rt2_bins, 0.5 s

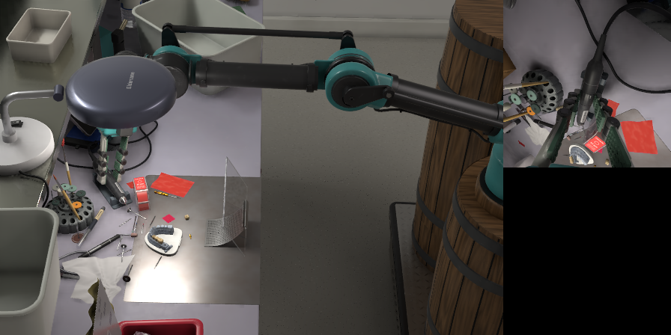R 295 -1007 42, 28 -16 -95, -58 76 -30, 26. Camera 1762 -605 1294, -77 -4 -64, -6 100 1

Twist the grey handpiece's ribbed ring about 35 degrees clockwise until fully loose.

0 126 130 126 88 99 135 219
